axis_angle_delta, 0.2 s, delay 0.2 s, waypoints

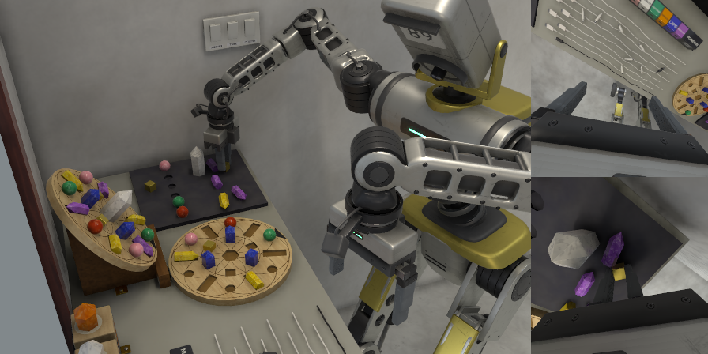R 202 -573 834, 0 -1 -100, -88 -47 0, 20. L 470 210 1130, 0 0 -100, 0 -100 0, 110. Base. Camera 931 624 1728, -49 -67 -56, -80 60 -3

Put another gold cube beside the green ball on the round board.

right position: 3.2 7.6 5.0; rotation: -0.01 0.02 -1.00 7.4; gripper: 0.0
left position: -0.1 0.1 0.0
base: 0.0 0.0 0.0
